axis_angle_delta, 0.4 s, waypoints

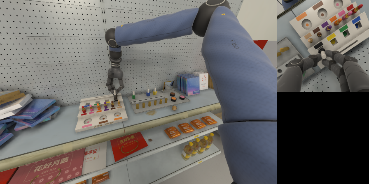R 779 -60 132, 2 12 -99, 59 80 11, 2, tips 0 -14 176, 15 15 178, -15 7 176. Base. Head -18 28. Camera 143 -33 450, 84 -27 -47, -31 -95 0

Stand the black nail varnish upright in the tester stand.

position: 0.0 0.0 -0.8; rotation: -0.74 -0.59 -0.32 0.9; gripper: 0.0; thumb: 0.0 0.6 -0.3; index: 0.0 -1.0 -0.4; middle: 0.0 0.1 -0.1
base: 0.0 0.0 0.0
